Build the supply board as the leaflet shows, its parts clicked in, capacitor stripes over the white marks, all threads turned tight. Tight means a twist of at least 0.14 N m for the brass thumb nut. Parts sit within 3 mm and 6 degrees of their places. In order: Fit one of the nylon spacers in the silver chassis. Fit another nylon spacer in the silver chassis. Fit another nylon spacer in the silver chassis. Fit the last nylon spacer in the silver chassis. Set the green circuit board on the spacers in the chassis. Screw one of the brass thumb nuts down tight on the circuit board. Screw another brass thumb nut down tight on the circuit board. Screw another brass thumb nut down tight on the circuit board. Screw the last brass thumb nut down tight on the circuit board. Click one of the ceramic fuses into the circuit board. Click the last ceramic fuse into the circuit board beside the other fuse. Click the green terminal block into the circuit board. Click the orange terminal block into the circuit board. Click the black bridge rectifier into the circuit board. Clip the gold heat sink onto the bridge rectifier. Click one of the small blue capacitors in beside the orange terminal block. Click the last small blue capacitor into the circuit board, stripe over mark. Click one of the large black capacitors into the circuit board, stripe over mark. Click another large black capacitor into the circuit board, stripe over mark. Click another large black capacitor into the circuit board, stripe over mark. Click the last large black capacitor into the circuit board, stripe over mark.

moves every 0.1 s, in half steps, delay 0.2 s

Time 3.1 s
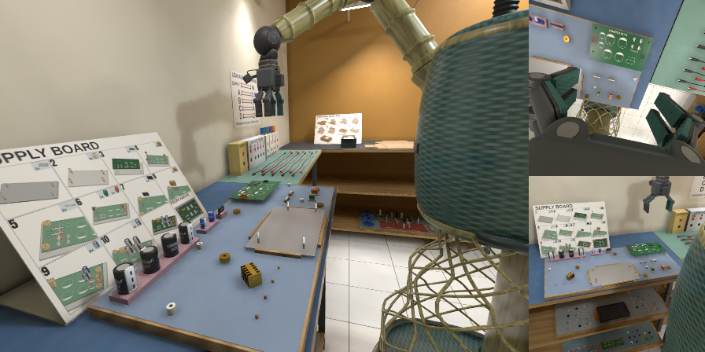C514 R503501466500600500537500593112e601389511

hold
B498500505
B494500519
R500500496 B489500536
B484499550
B481499559
R502498496 B480499562
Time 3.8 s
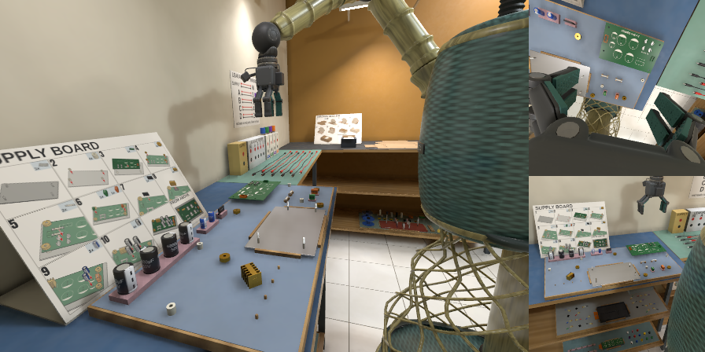C514 R502501450500600500528500596112e595389504

B480499561
B482499554
R500500500 B487499540
B493500523
R497500505
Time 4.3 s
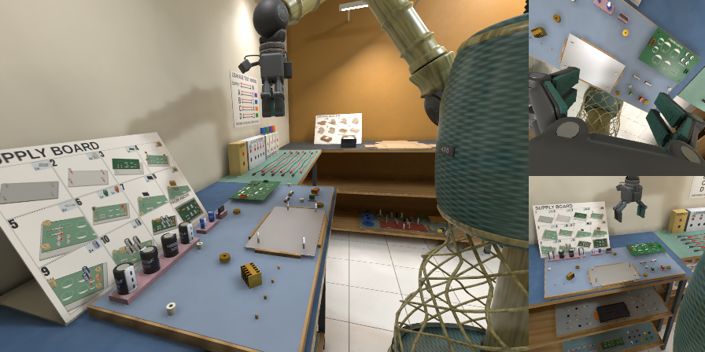C514 R506501415500600500507500600112e585389487

R499500506
hold
hold
hold
hold
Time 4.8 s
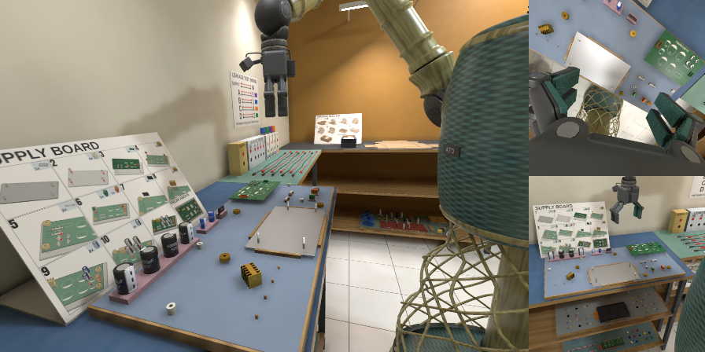C514 R506501413500600500506500600112e585389487

hold
hold
R502500501500498500500
R505502504499496497500
R507504508499494497500e492510523
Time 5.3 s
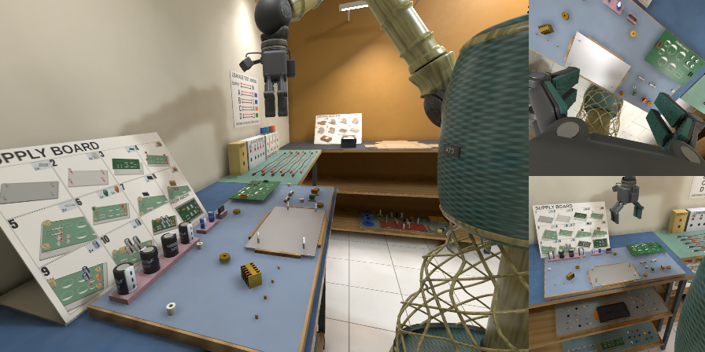C514 R506501414500600500505500600112e585389487

R509504509499490497500e490514531
R510506511499488497500e487518536
R511506514498488495500e487522541
R512506517498486495500e487526547
R515508520498482495500e486530553
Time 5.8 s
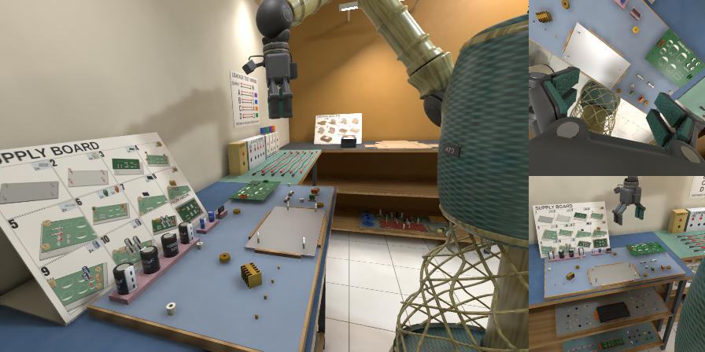C514 R508502416502600499497501600112e583392493

R516506523498482495500e486532558
R514506527498482495500e486536562
R515508529495480496500e489542566
R513508533495478496500e490546568
R513506537497476496500e490552573
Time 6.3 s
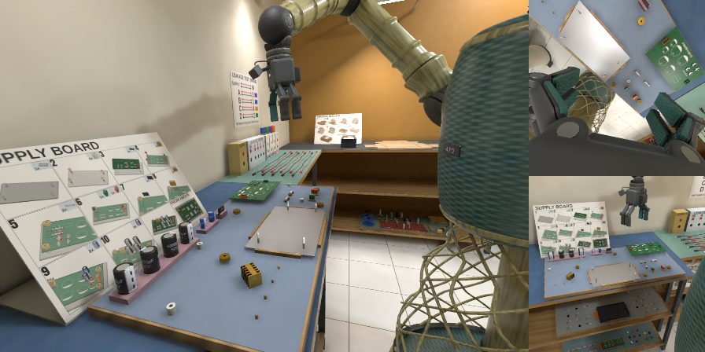C514 R512504423508600497478504598112e579403512

R514506540496478498500e494554573
R513508544496478498500e498558574
R514508546496478498500e499562572
R510508549497480501500e503562572
R508508553497480501500e509564570
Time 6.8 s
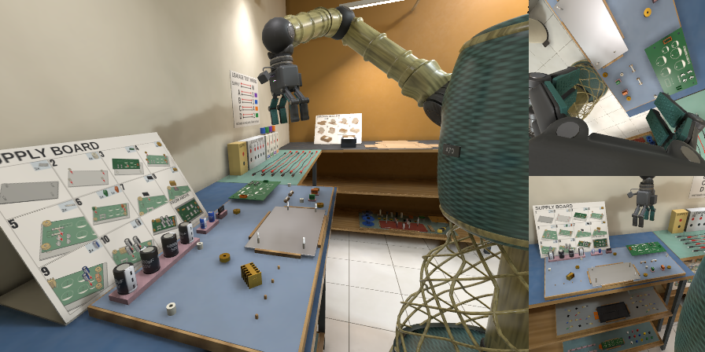C514 R516506434510599496459508591112e578415528

R510510553497480501500e512564568
R509510555499482502500e516564565
R508508557500484504500e519564562
R508510557500484504500e523562559
R508510559500486504500e524560556
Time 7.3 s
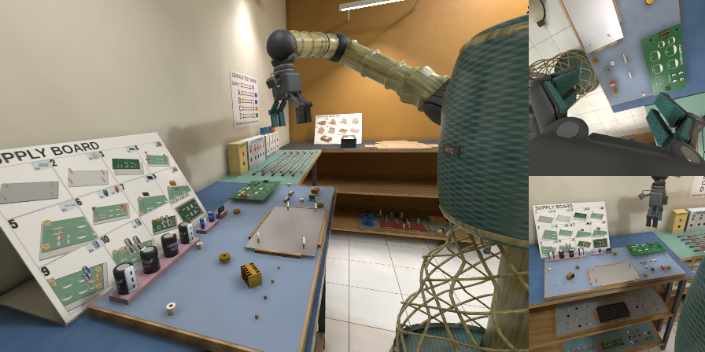C514 R518508451508600495442509581112e582436552

R508510559500488504500e527560550
R508510557503490504500e529556547
R509510555503490504500e529554542
R509508551503492504500e530548539
R509508546503494504500e527540531
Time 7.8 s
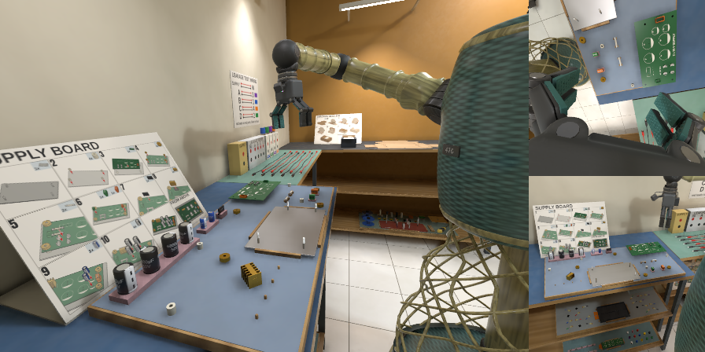C514 R521511467504600496432505573112e590452566

R508508544503494504500e528538529
R508506539503494504500e526534525
R508506535503496504500e524528520
R508506530504498502500e521522517
R507504523504498502500e515518511
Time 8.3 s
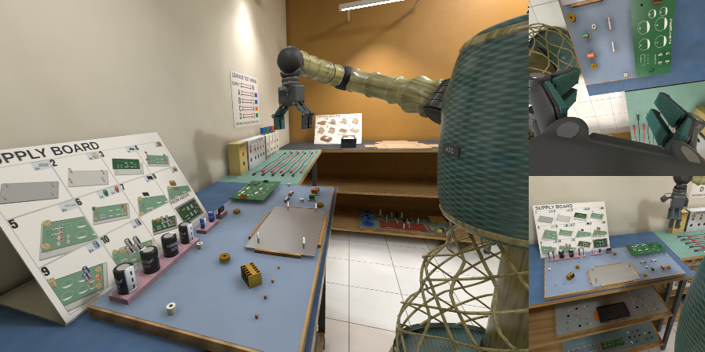C514 R523513479500600498428502570112e598463574

R504502515502498501500e511514510
R502502510
R502500505
hold
hold
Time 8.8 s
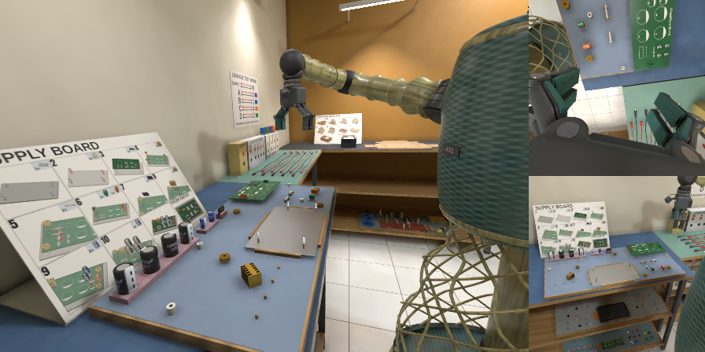C514 R524514484500600499427500569112e601466576

hold
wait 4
R494516499500500500460
R488538503500500500460
R485566504500500500460
R484590506501500503460e491534505
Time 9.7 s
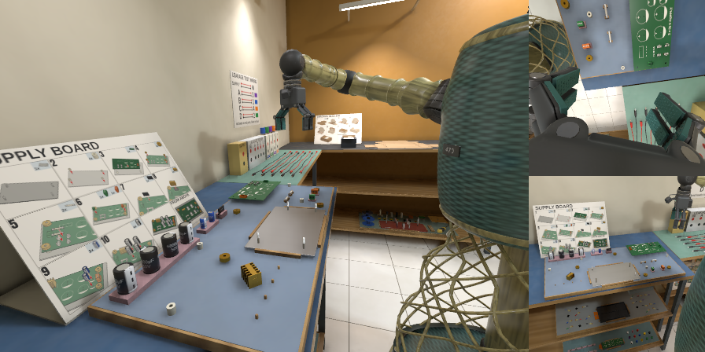C514 R523517484500600500427500569102e600467576

R487606505501500503460e490542506
R489612504499500502470e491538505
R495602502e492532503
R497588501e489530499
R498568499e493522501
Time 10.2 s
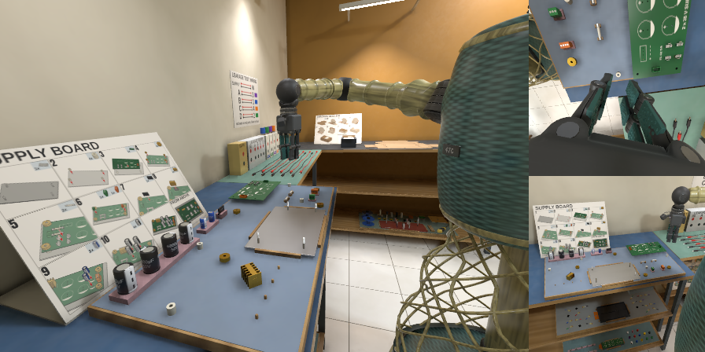C514 R519543486499600500427500569026e597476577

R498548499e494516499
R501526498
R501510498
R501502498
hold
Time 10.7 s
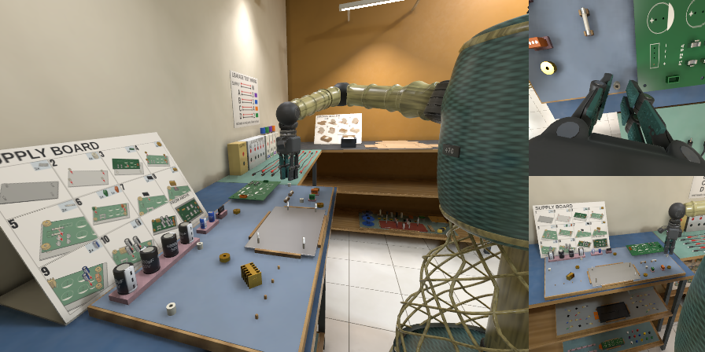C514 R519557486499600500427500569026e595480577

R500500500
hold
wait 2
R501512498
R501524498
R498528499
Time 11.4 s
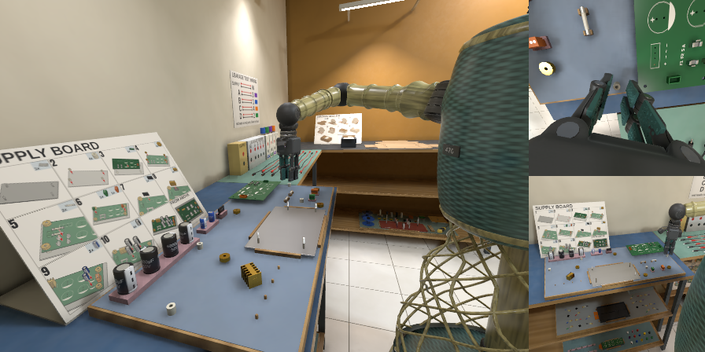C514 R519558486499600500427499569026e595480577

R500524500
R501514498
R501506498
hold
R500500500
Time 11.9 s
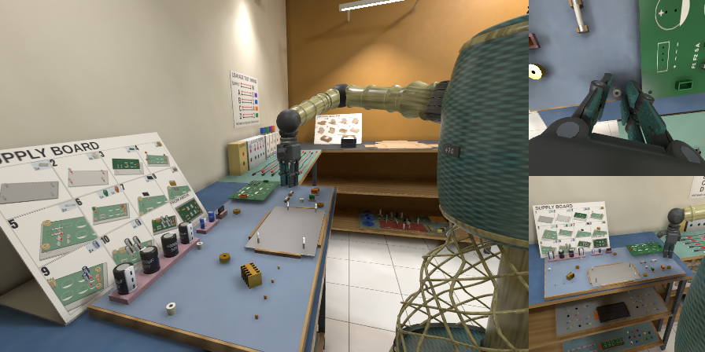C514 R519564486499600500427499569026e594481576

R500498500500500500474
hold
hold
hold
hold
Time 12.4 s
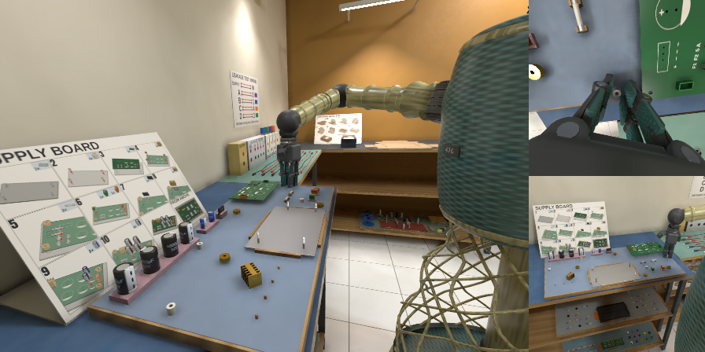C514 R519564486499600500427499569006e594481576

hold
hold
hold
R500482496
R502462487e497490496
R507448461e482480487
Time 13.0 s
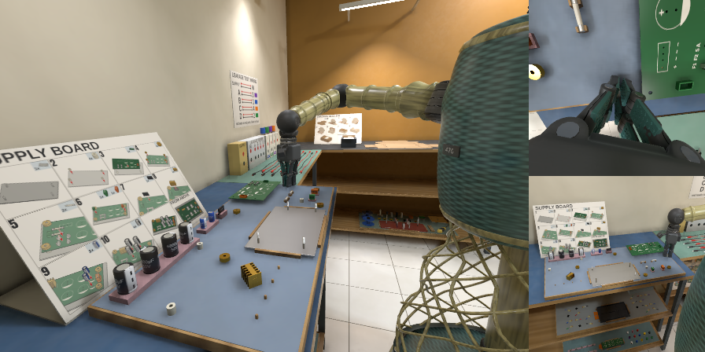C514 R518563485499600500427499569005e594481576

R513444435e465470477
R514448409e443464462
R517458393e427462448
R522472384e420464440
R520482383e418470435
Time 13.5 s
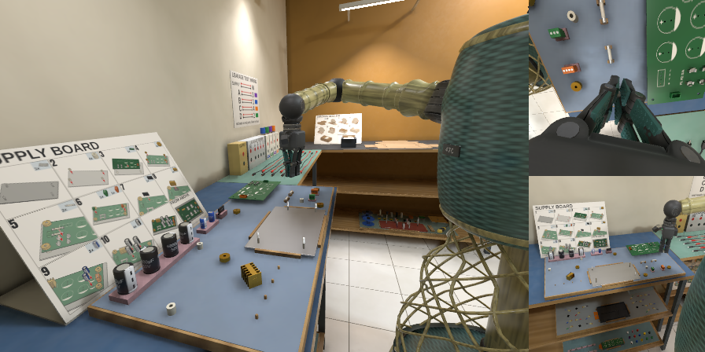C514 R522549466499600500427499569005e583473568

R520490383e417472428
R520496383e418476421
R520504383e416482411
R518510387e422484412
R517516399498500499500e431492416
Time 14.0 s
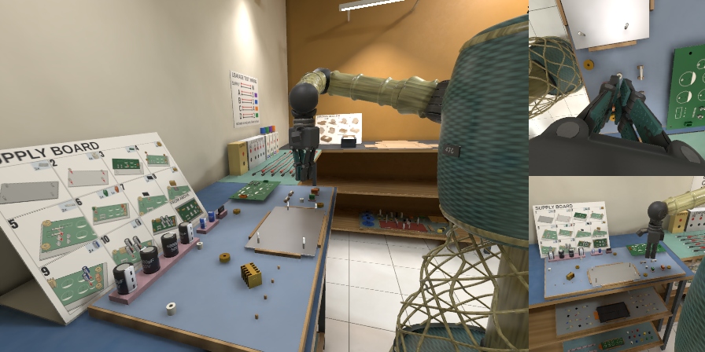C514 R527546437499600500427499569005e564466552

R515522416e442502426
R510528441e458510445
R506530465e473514467
R502522486e487512485
R500510496e496506498
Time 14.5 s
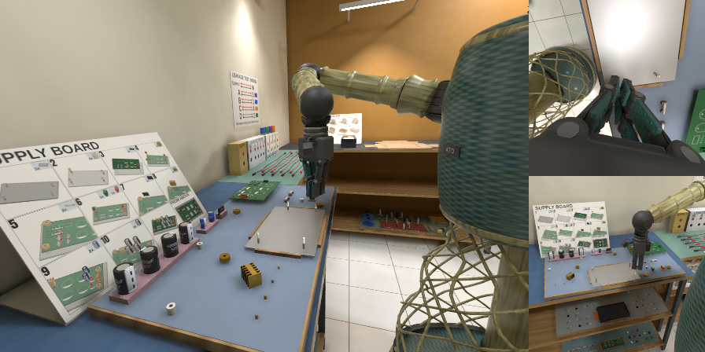C514 R531553414500600500427499569005e545465529

Re499504497
hold
R500500500
hold
hold
hold
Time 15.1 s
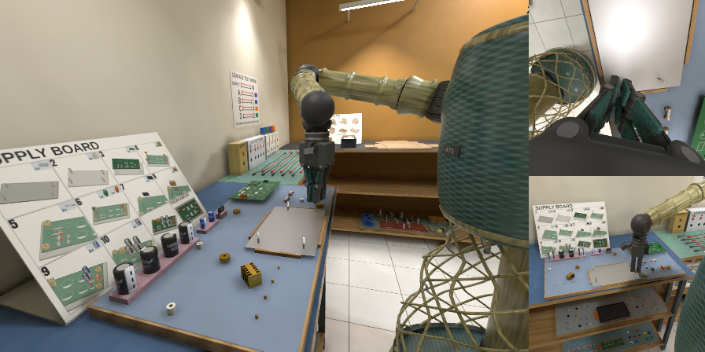C514 R531554413499600500427500569005e545466529

R500502500
R499506502
R499508502
R500510500
R500510500
R500510500
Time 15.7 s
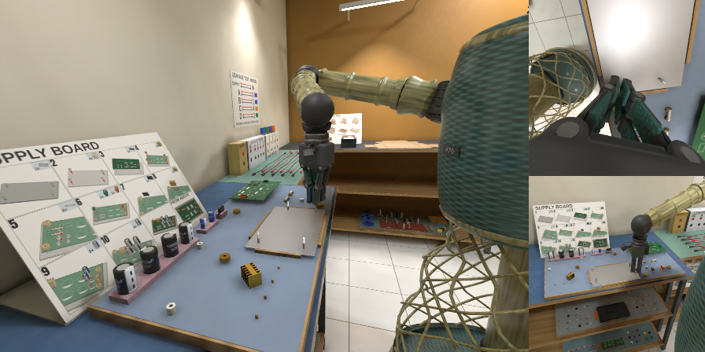C514 R531556414499600500427500569005e545466529

R501512498
R501510498
R500510500
R500510500
R500512500e496512498
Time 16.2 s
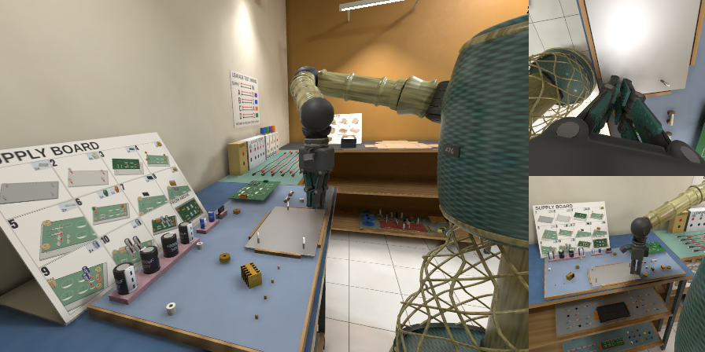C514 R531559414499600500427500569005e544467529

R500512500e496512498
R500510500e497508496
R501510498e497504496
R501508498e498506499
hold
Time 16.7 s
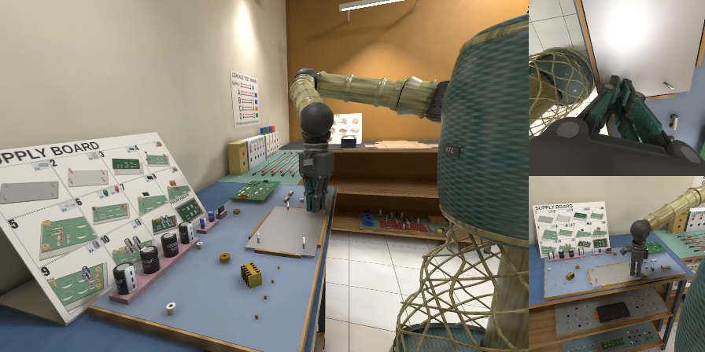C514 R531562414499600500427500569005e543470528

hold
hold
R500500500500500500512
hold
hold
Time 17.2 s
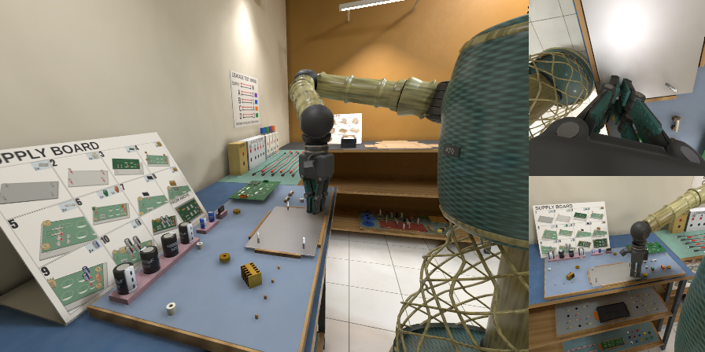C514 R531563414499600500427500569005e543470528

hold
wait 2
R501482498
R498464495
R485458480502504501500e494480484
R468462460502508501508
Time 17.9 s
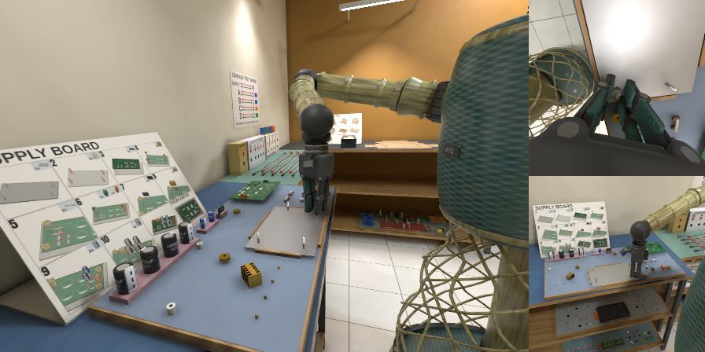C514 R531561414499600500427500569018e543469529

R447470435500514500500
R433474417500518500500e461490419
R427480410500520500500e458498411
R426488409500520500500e460500408
R425492407499522502500e463502405
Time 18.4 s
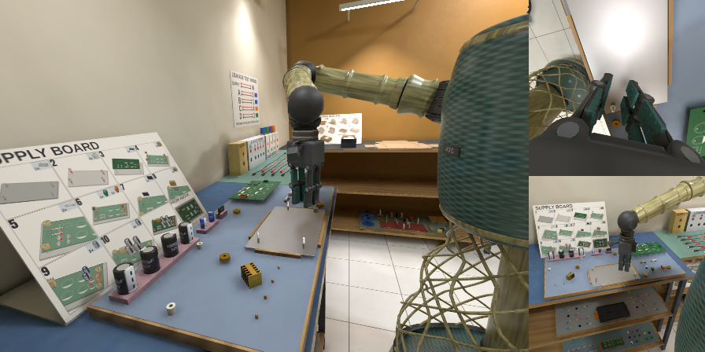C514 R520551400499600500434499575026e537464515

R425494407499522502500e468506405
R425494407499524502500e472508405
R425498407499524502500e476508402
R424502409499524502500e477516398
R424504409499524502500e482518398
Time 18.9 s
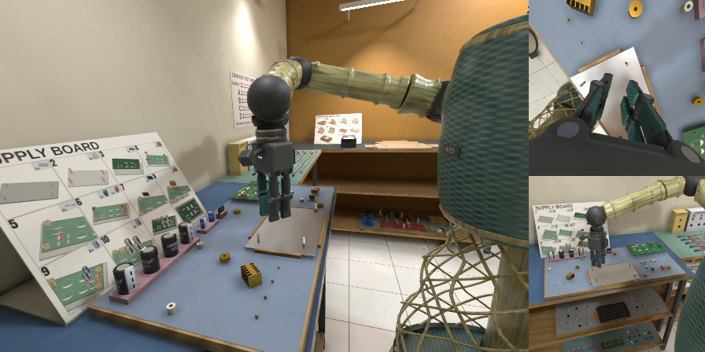C514 R497549372500600501454500589026e526466483

R424506409498522504500e486520394
R426508408498522504500e491522392
R426512409498522504500e495530389
R427514412498520504500e499536389
R436520421499516502500e505538392
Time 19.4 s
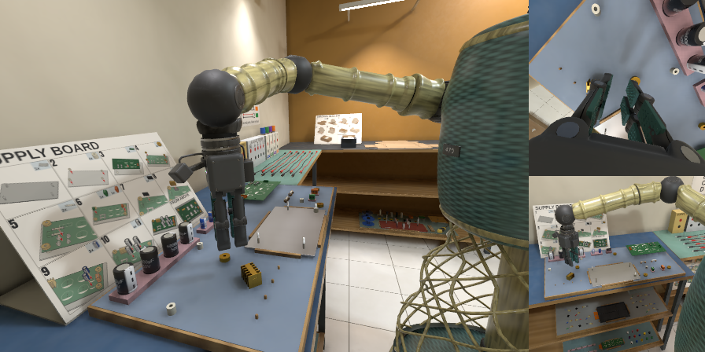C514 R476550347501600500474500597026e523472452

R445522434501514503500e511534406
R461524453500510504500e508534431
R474524470498506504500
R488520488498504504500
R496512498
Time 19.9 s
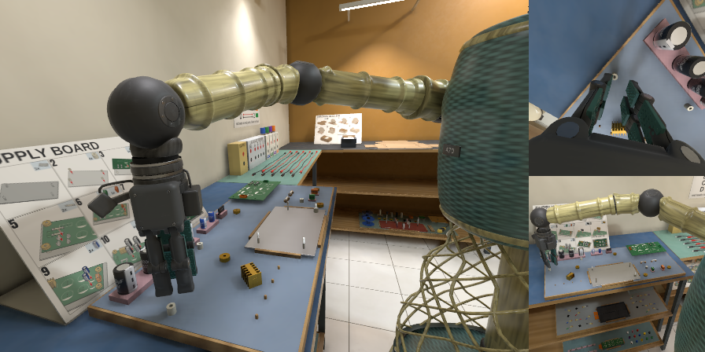C514 R462556329501600501487500599026e524482429

hold
R499500502
hold
hold
hold
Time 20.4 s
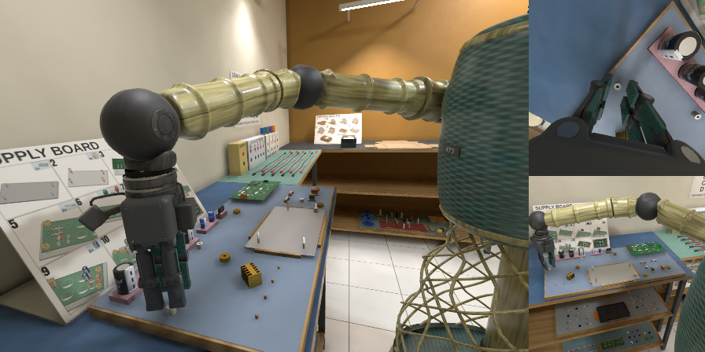C514 R461558328500600500488500599026e524483429

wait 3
R501500503
hold
R500500500
hold
hold
R500512500
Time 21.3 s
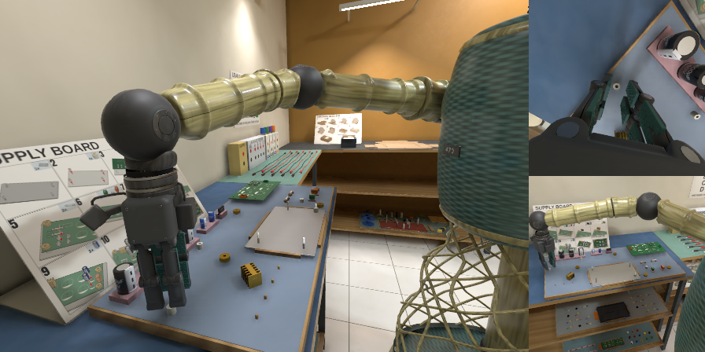C514 R461558328499600500488500599026e524483429

R500524500
R500528500
R500524500
R502514501
R502508501
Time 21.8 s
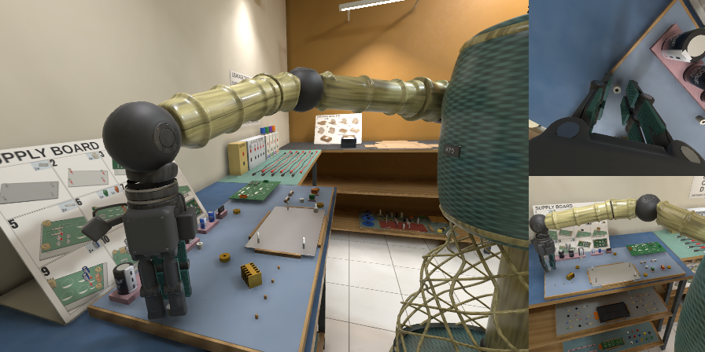C514 R460562328499600500488500599026e524485428

hold
R500500500
R500500500500500500474
hold
hold
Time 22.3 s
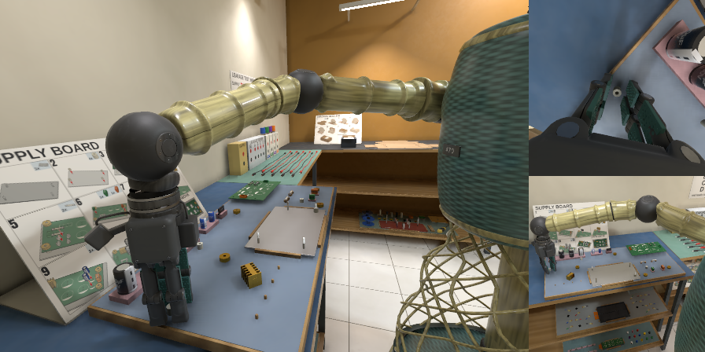C514 R461565328499600500488500599026e524486428

hold
hold
hold
R501482503
R506464507e498484514
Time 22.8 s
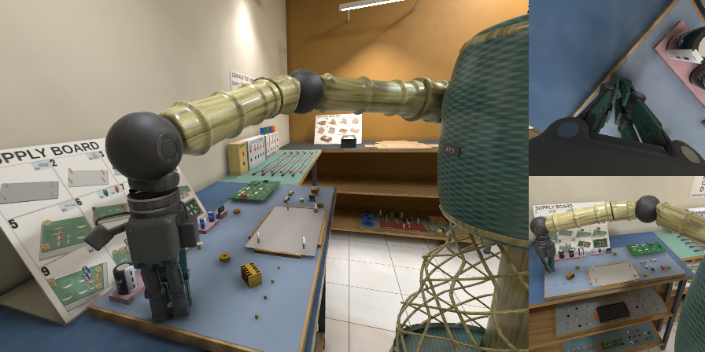C514 R461565328499600500488500599006e524486428

R518448526e493468539
R533442547e493452572
R546446571e492444596
R555460584e496448607
R561474591e501456611
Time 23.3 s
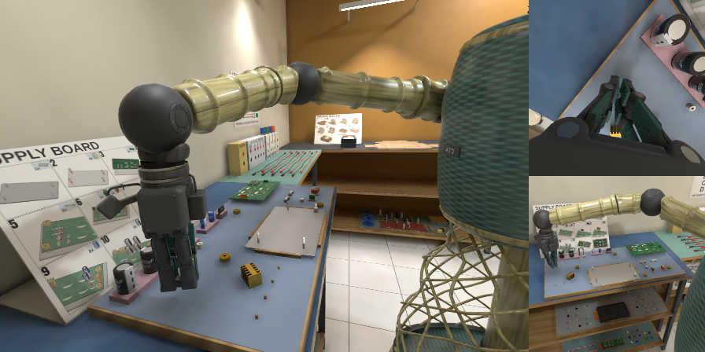C514 R464555334498600500488500599006e523478438

R565484593e505466611
R565494593e509472606
R562502589e511482598
R554512578e511492585
R544520565e510498567
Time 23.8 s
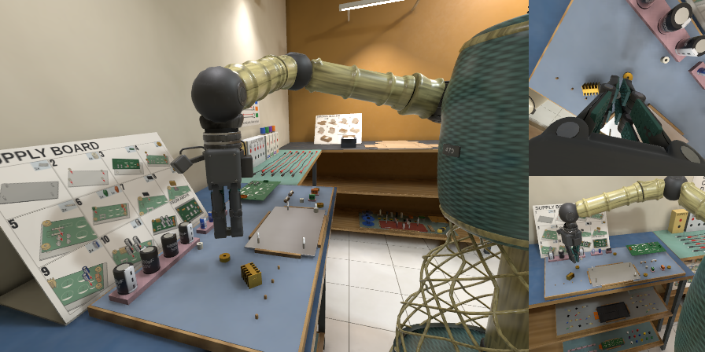C514 R483548361498600500488500599006e525465474

R531526546e506504543
R518526526e502508523
R508518511e500506509
R503510504e499506502
hold
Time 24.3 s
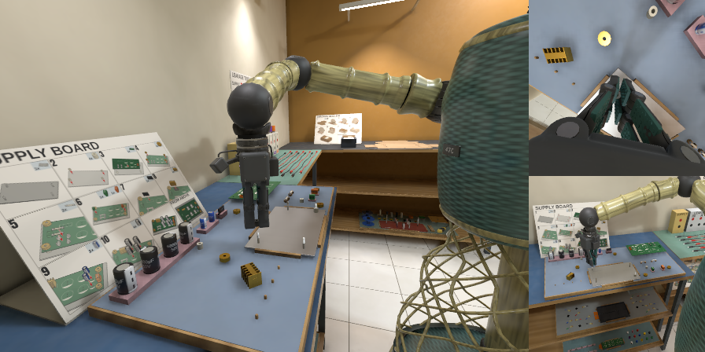C514 R491553373499600500488500599006e526466485

hold
hold
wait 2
R498502499
R498504499
R500508500
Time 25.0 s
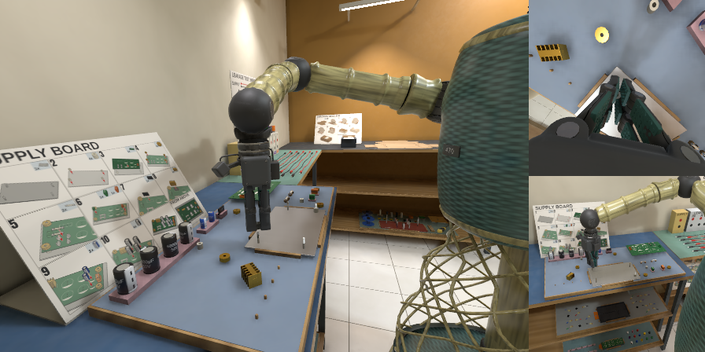C514 R492555374499600500488500599006e526466485

R500510500
R500510500
R500510500
R500510500
R500510500
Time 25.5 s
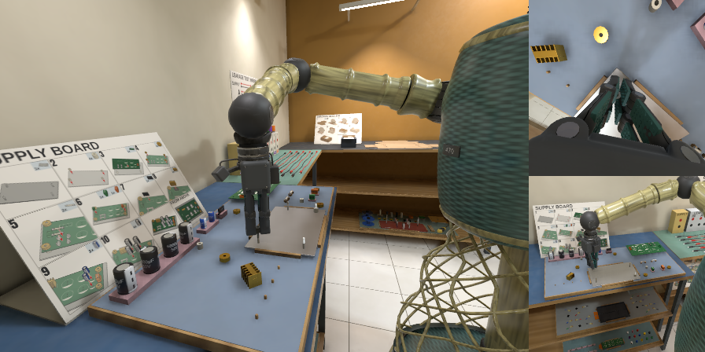C514 R491557374499600500488500599006e526467485

R501510498
R501510498
R500510500
R500510500e497512501
R500512500
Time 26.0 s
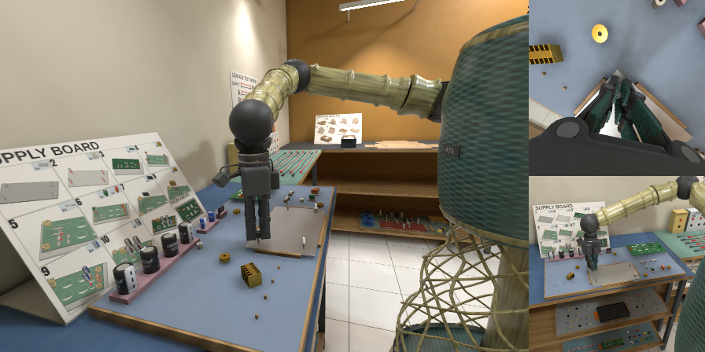C514 R491560374499600500488500599006e526468484

R500512500
R501508498
hold
hold
hold
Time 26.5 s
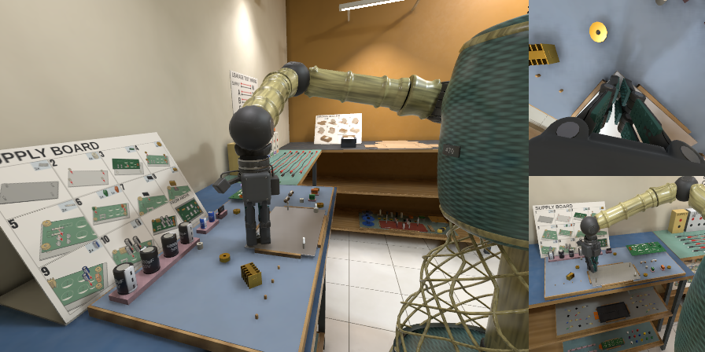C514 R491563374499600500488500599006e525470484

R500498500500500500512
hold
hold
hold
hold
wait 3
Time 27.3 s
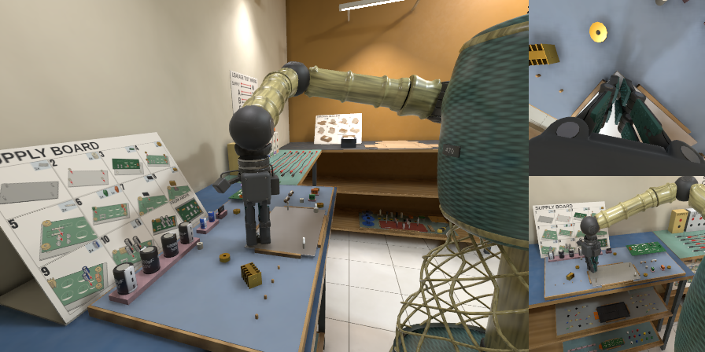C514 R491563374499600500488500599018e525470484

hold
hold
R500484500500502500500
R496468500500504500503
R476460500500512500503e502488496
R450460498501524498503e499494488
